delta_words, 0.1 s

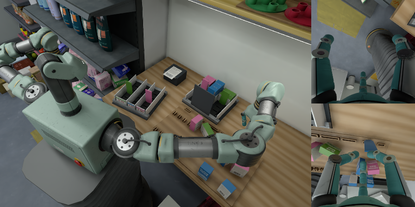R 439 764 521, 0 100 0, 40 0 -92, 24, tips 0 -20 147, 17 10 147, -17 10 147. L -504 724 831, 0 100 0, 97 0 22, 142, tips 0 82 147, 71 -41 147, -71 -41 147. Base. Camera 929, 0 75 66, 100 -1 0

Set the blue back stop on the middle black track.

R right 22 down 14 near 13 tipaway 0 open 1t500499499i500499499m500500500 L right 0 tipaway 0t500500500 B500500500
